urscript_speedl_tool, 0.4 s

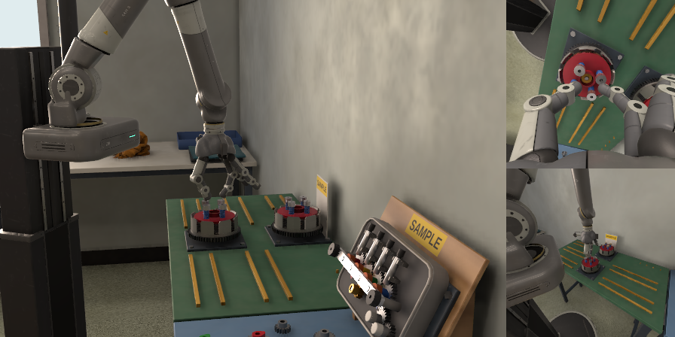R -112 447 1694, 0 100 0, 86 0 50, 29, tips 0 -28 176, 30 120 161, 0 24 178, -30 121 160. Base. Camera 594, 0 22 98, 100 1 0

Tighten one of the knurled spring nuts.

speedl(in_tool([0.008, 0.017, 0.001, 0.00, 0.00, -1.84]), a=5)
rq_move(208)
set_thumb([0.000, 0.005, 0.000])
set_index([0.000, -0.001, 0.001])
set_middle([0.000, 0.009, 0.001])
set_ring([0.000, 0.000, 0.000])
set_base([0.000, 0.000, 0.000])
